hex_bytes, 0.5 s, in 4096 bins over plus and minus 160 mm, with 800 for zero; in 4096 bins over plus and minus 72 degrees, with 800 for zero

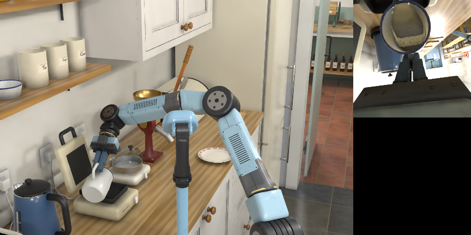R -295 741 1557, -19 60 -78, 97 0 -23, 11. Camera 1855, 0 33 94, 100 1 0

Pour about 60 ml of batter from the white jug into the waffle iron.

8237FD7828037747FCFF2
